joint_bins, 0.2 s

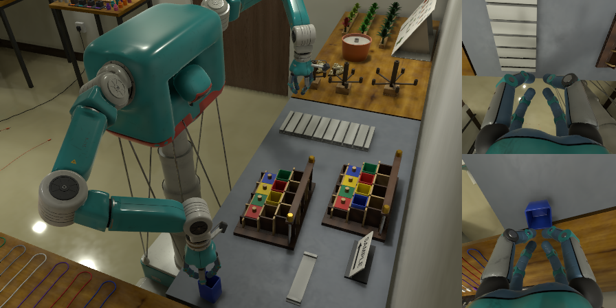R joints 34 76 -59 109 -109 70 -81, 363 -413 113, -1 -2 -100, 54 -84 1, 17, tips 0 -15 123, 15 0 123, 0 15 123, -15 0 123. L joints 73 92 -91 129 -94 65 14, 326 379 229, -1 0 -100, 78 -63 -1, 23, tips 0 18 123, 18 0 123, 0 -18 123, -18 0 123. Torso joints 531. Base. Camera 784 -948 1045, -39 67 -62, 88 47 -5

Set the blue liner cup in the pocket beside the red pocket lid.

130 128 126 126 129 127 107 34 128 128 128 128 128 128 128 128 128 128 128 128 128 128 128 128 128 128 128 46 128 128 128 128 128 128 128 128 128 128 128 128 128 128 128 128
